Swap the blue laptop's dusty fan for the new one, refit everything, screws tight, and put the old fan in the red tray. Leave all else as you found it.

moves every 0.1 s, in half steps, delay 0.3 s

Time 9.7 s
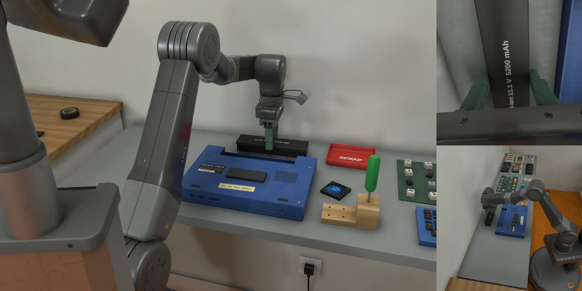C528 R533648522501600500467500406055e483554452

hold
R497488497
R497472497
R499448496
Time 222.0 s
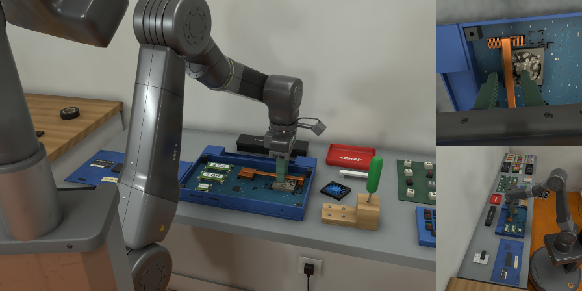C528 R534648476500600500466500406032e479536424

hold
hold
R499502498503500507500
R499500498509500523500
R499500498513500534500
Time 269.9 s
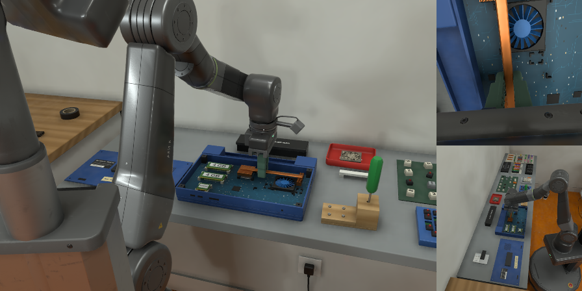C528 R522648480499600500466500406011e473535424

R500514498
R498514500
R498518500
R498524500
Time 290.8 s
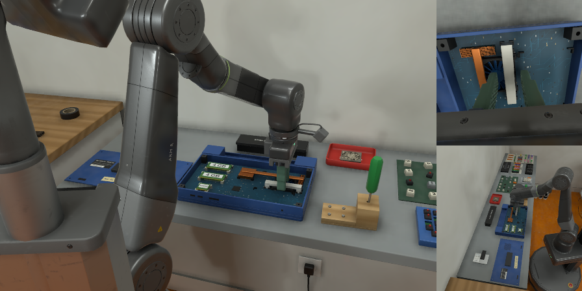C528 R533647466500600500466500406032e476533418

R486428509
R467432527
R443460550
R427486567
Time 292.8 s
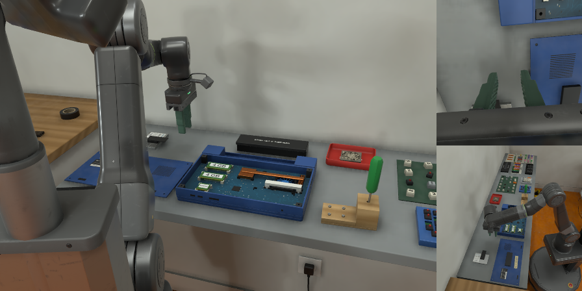C528 R467633525501600500466500406032e452540439

R430500564
R443500552
R459500536
R477500519
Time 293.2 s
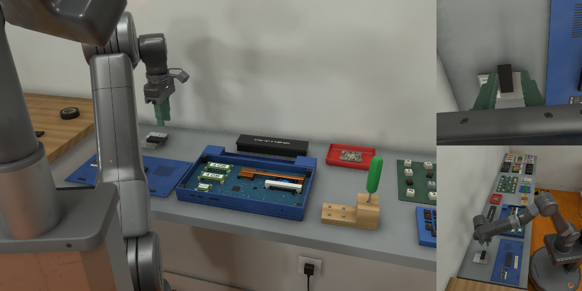C528 R450634541501600500466500406032e445547451

R492498506
hold
hold
hold
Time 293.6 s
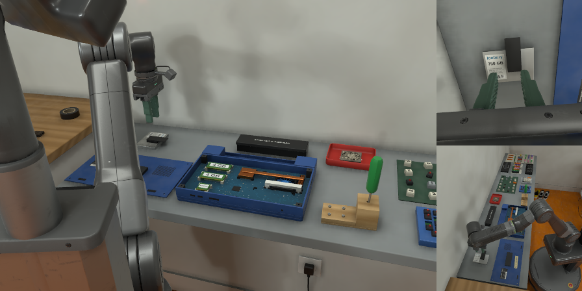C528 R442634548501600500466500406032e440554457

hold
hold
R503500497
hold
R502498499
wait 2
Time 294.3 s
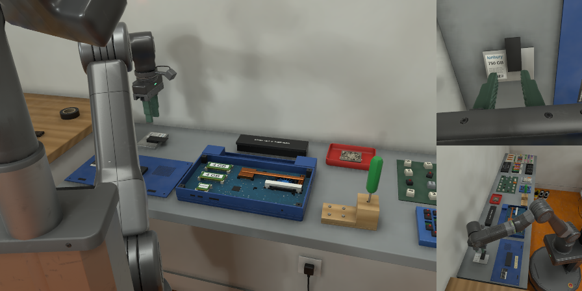C528 R442634548500600500466500406032e440554457

R498508500500500500540
R494518501500500500540
R492522500500500500540
R494520501500500500540
R494520501500500500540
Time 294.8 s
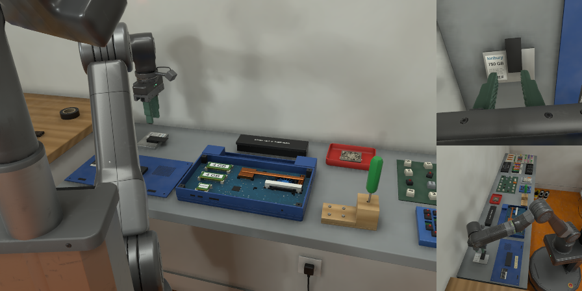C528 R442636548500600500466500406032e440554458

R493522503500500500540
R494522501502500500540
R494522501
R496520499
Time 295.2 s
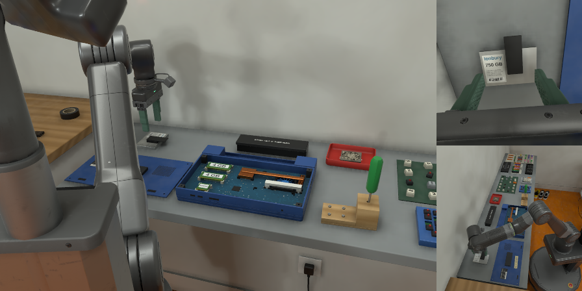C528 R440641548501600500466500406072e439555459

R498522500
R498522500
R498522500
R500522498
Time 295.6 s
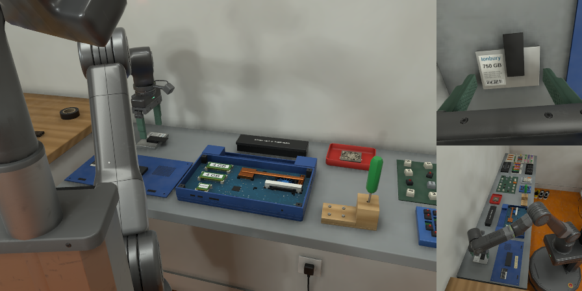C528 R439646549500600500466500406104e439557461

R500520498
R500518498
R500516498
hold
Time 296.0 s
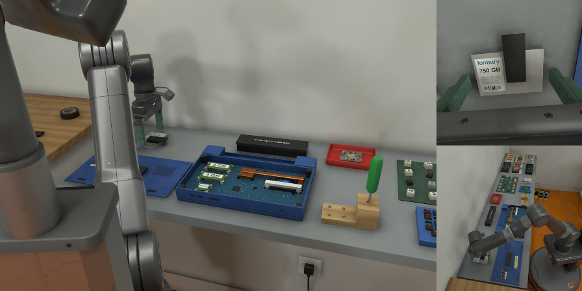C528 R439651549500600500466500406110e438558462

R500502498
hold
hold
R502498499500500500460
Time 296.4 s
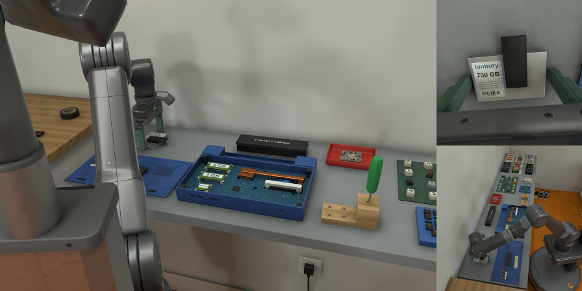C528 R438654549500600500466500406110e438560463

R502498499500500500460
R500498500500500500460
R500498500500500500460
R500496498500500500490
R500480498500500500490
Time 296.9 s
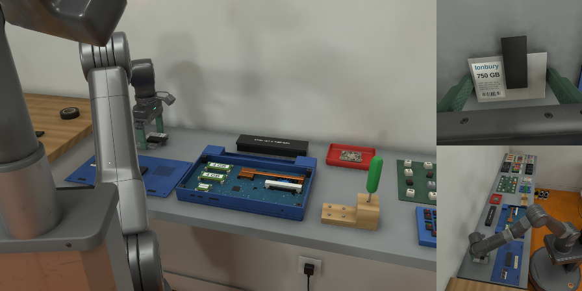C528 R439654549500600500466500406099e438560463

R500460498500500500490
R500434498
R503416495500498500500
R515412481500492500500
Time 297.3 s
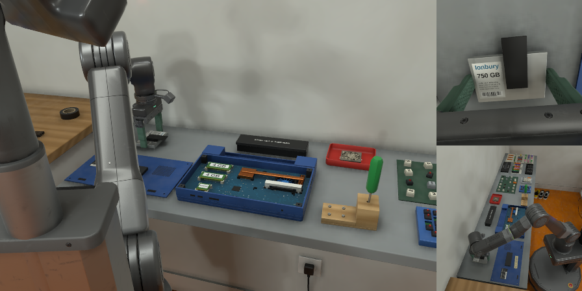C528 R439652549500600500466500406099e438559463

R531424464500484500500
R550452444500474500500
R562482428500468500500
R568496421500464500500
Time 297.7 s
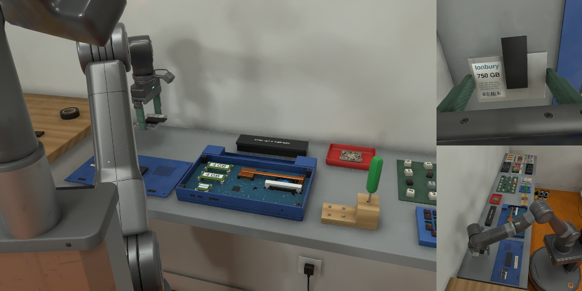C528 R441635546500600500470500405099e439554458

R568498421500464500500
R568500421498464500500
R568500421498464500500
R568500421500464500500
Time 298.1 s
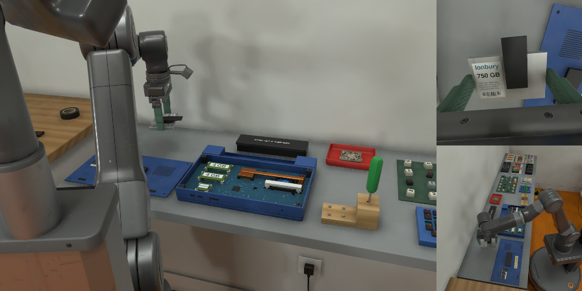C528 R455631531500600501495501400099e446543445

R568498421500464500500
R568498421498464500500
R567498423498464500500
R567500423500464498500
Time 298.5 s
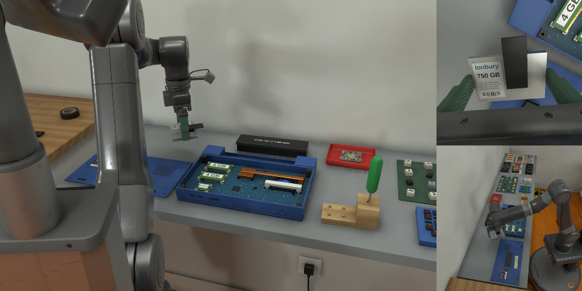C528 R470631514500600501523501403099e452536432

R568500421500464498500
R568498421500464500500
R568498421498464500500
R568500421498464500500
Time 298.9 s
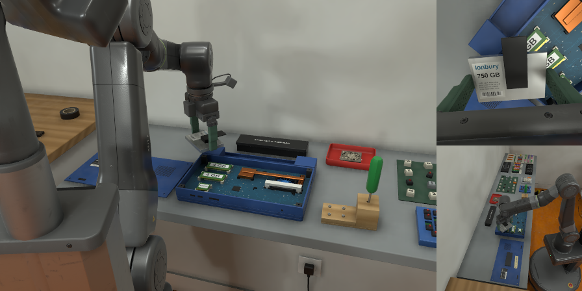C528 R486631498500600501549501413099e457531421

R567500423500462500500
R567498423500462498500
R568498421500464498500
R568500421498464500500
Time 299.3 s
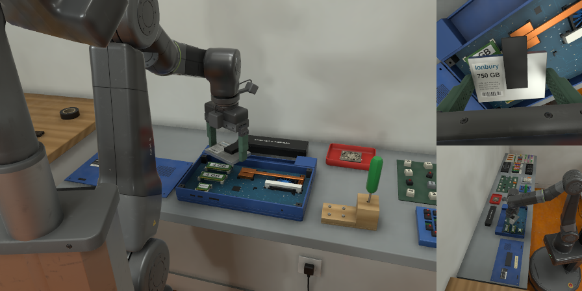C528 R499632483499600500569501428099e460529411

R565504425498466500500
R554524437499470498500
R542542452500476498500
R524546475
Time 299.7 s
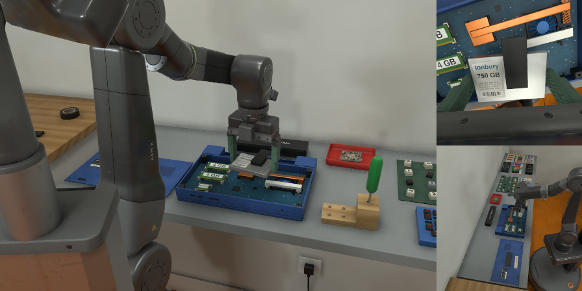C528 R517632464499600500588501453099e463528404

R508536492498496500500
R498518500
R498504501
hold
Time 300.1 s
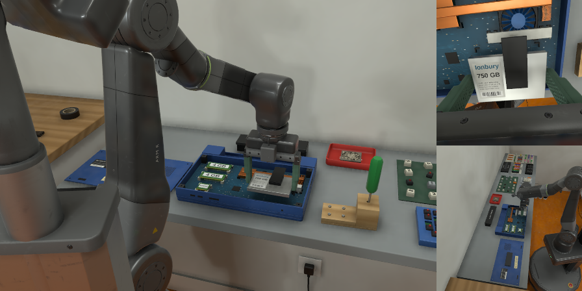C528 R525641455499600500594501466099e467528405

hold
hold
hold
R496498501
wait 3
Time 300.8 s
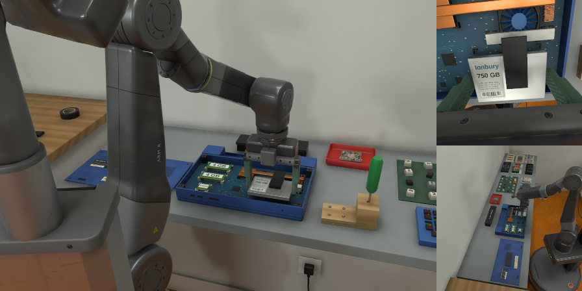C528 R525642455499600500594501466099e468529407

R498510500
R498522500
R498524500
R498522500
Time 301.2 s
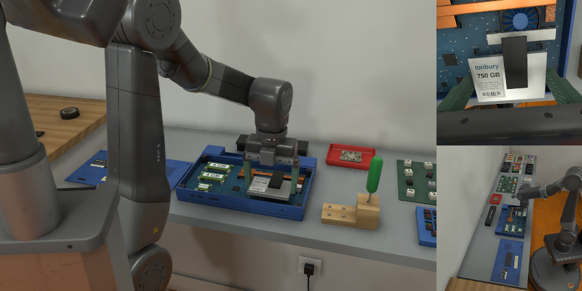C528 R524643455499600500594501466099e468529407

R499518498
R500512500
hold
R498500500
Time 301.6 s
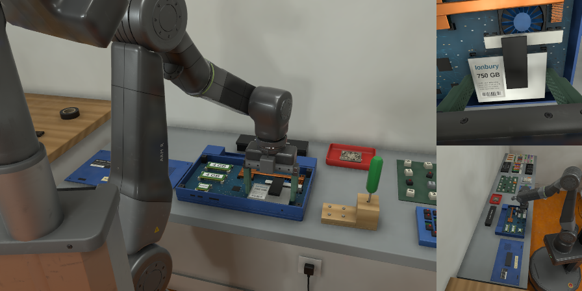C528 R524648455499600500594501466099e470530410

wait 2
R498504500
R498510500
R498516500
R498522500500500500500
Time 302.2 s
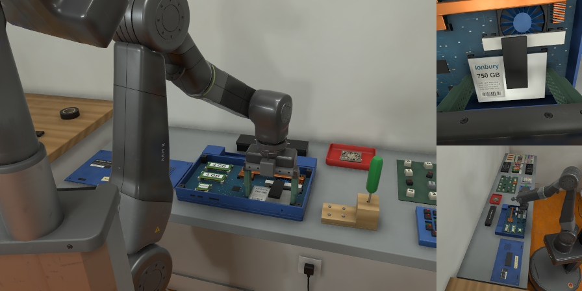C528 R524649455499600500594501466099e471530411

R498528500
R498532500
R498532500
hold
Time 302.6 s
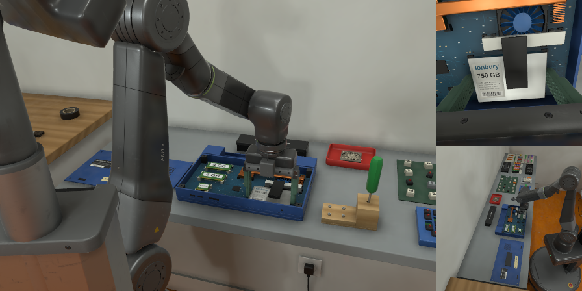C528 R524650455500600500594500466099e471530411

hold
R498522500
R498512500
R498504500
R498496500
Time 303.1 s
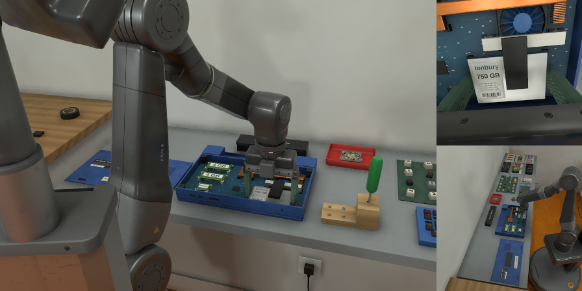C528 R524650456500600501594500466099e471530411

hold
R498496500
hold
hold
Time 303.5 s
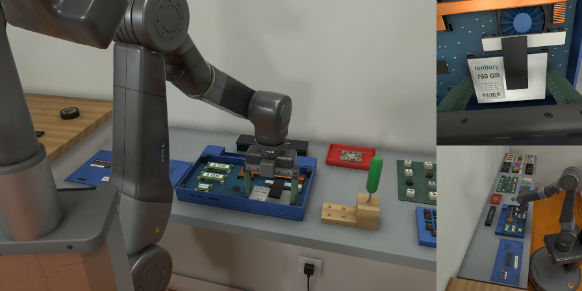C528 R524650455500600500594500466099e471530411

R498500500500500500511
R498502500
hold
hold
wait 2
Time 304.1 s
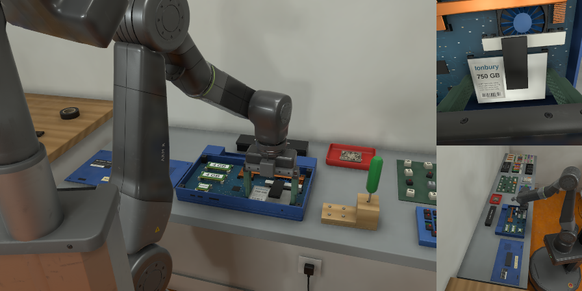C528 R524650456500600500594500466109e471530411

R499494498
R499488498
R500484500
R500486500
hold
R498498500
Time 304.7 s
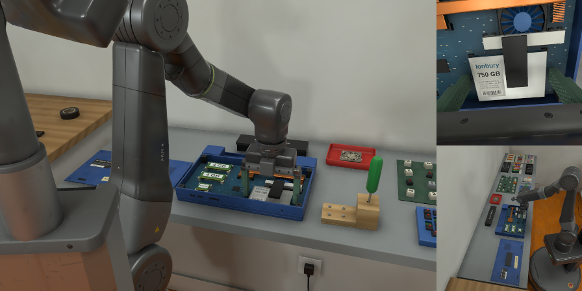C528 R524649455500600500594500466110e470530410

hold
hold
R498500500500500500462
hold
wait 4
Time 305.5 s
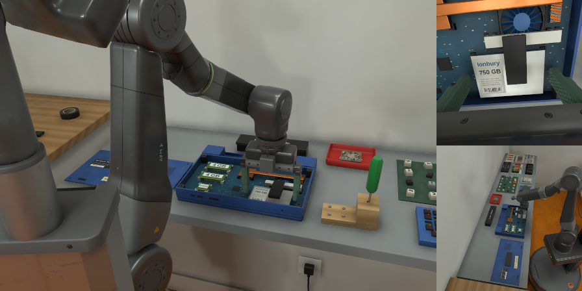C528 R524647455500600500594500466110e470529409

hold
hold
hold
hold
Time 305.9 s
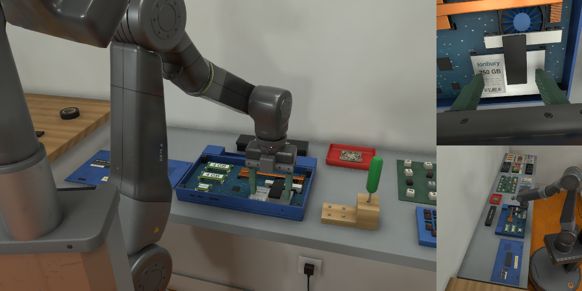C528 R524647455500600500594500466072e470529409

hold
R500504500
R500510500
R498512500
R499514498
R499520498500500500500
R499526498
R498532500
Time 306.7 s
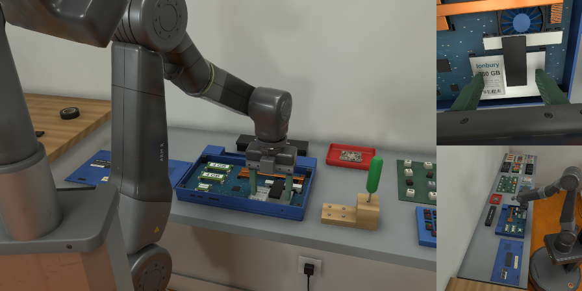C528 R524648456500600500594500466072e470530410

R498538500
hold
hold
R498526500
